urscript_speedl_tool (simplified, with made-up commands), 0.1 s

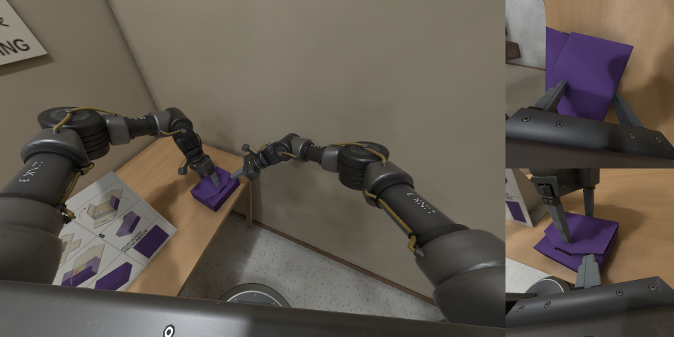R -83 581 462, -80 60 -6, -5 3 100, 0. L -186 591 443, 26 95 -17, -79 31 53, 85. Camera 1464, 0 75 66, 100 0 0

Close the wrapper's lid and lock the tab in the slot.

right: speedl(in_tool([0.000, 0.000, 0.000, 0.00, 0.00, 0.00]), a=5)
right: rq_move(254)
left: speedl(in_tool([0.000, 0.000, 0.000, 0.00, 0.00, 0.00]), a=5)
left: rq_move(59)
